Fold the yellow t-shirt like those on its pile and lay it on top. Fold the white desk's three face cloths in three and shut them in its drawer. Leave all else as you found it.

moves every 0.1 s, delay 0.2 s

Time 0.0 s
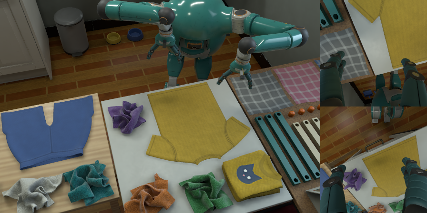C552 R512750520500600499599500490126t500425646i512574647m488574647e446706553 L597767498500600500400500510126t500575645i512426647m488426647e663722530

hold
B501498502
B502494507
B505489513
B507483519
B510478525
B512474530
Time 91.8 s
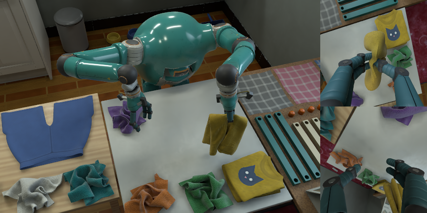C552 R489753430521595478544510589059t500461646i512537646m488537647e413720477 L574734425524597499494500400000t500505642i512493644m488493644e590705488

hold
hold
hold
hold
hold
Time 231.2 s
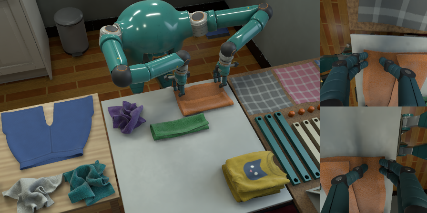C552 R533799511500600500473500596024t500479645i512520646m488520647e467733475 L587798527500600500527500404024t500521645i512480646m488480647e636727581

R500500500 L500500500
Rt500500501i500500501m500501500
Li500500501m500499500
hold
hold
Rm500501500
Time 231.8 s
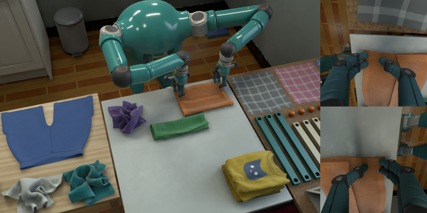C552 R533799511500600500473500596024t500479646i512520647m488520647e467733475 L587798526500600500527500404024t500521645i512480647m488480646e636727581

Li500500499
R500501499 L500501499
hold
R500502500m500501500 L500502500
R500502500 Lt500501500
Rt500500499
R500502500t500501499i500498499m500499500 L500502500t500499501i500500501m500501501
R500503499t500504499i500497499m500498500 L500502499t500497500i500501500m500502500
R500502498t500509498i500494498m500495499 Lt500492498i500505499m500506499
R501502497t500512496i500491497m500491497 L501502498t500487495i500510497m500510497
Rt500511496i500491497m500491497 L501502498t500488495i500510497m500510497
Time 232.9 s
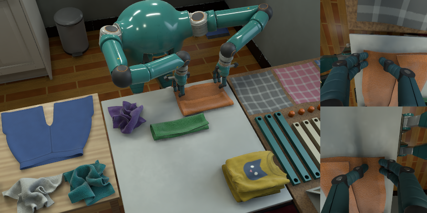C552 R533799511501600500473500596021t500481645i512518646m488519646e467734474 L587799526500600499527499404022t500519645i512480646m488481647e636728581

R501502498t500508497m500493498 L500502498t500492497m500508498
R500501498i500496500 L500501498t500495499i500505499m500505499
R500501498t500504499i500496500m500497500 L501501498m500504499
R500502498m500497500 L501502498t500496499i500504500m500505499
R501502498t500505499i500495499m500496500 L500502498t500495498i500505499
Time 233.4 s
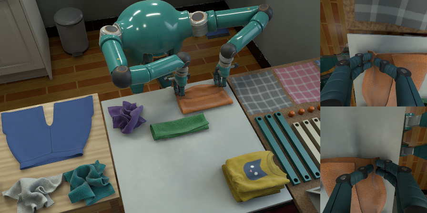C552 R533800510500600500473500596002t500492641i512511644m488511644e467734474 L588799525500600500527500404001t500508642i512489644m488490644e636728580

R501502497m500496499 L500502497
R501502497t500506498i500494499 L501502497m500506498
R500503497m500495499 L501502497
R500502497
R501502497t500506498 L501502497
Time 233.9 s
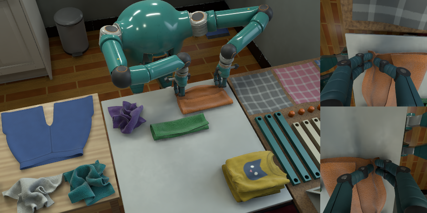C552 R534800509501600500473500596001t500492643i512510645m488510644e467734474 L588799524500600500527500404001t500508642i512490644m488490645e636728579

Ri500493498
R500503498t500507497m500494498
hold
R500502499t500507497 Lt500494498
L501503499
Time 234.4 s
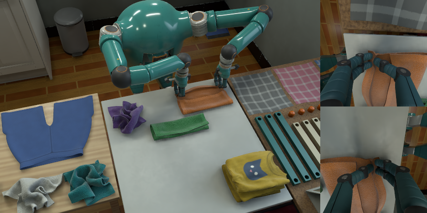C552 R534800508501600500473500596001t500492643i512510645m488510645e467734474 L588799524500600500527500404001t500508642i512490644m488490645e636728578

hold
Li500505498
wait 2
R500500498501500501500 L501500499501499500500
R500497498502500501500 L501496499502499500500
R501492497503500501500 L501492497503500501500
R501488496504500501500 L501489496504500501500
R502487495506500501500t500508497i500493497 L501487495506500501500i500506499
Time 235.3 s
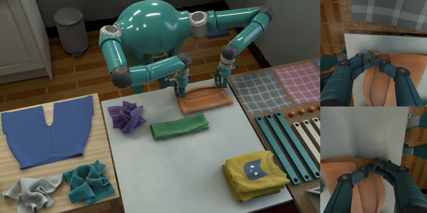C552 R534799507499600502473498596001t500492643i512510645m488510645e467734474 L588798523500600502528502404000t500507642i512490644m488490645e636728578

R502487493507500502500 L501487493507500501500
R502487490507500502500 L502488490507500502500t500494498i500506498
R503488489508500502500i500492497 L503489488508500502500m500507498
R504490488508500502500m500493498 L503490487508500502500
R504492487508500502500 L503492486508500502500t500493497i500507497
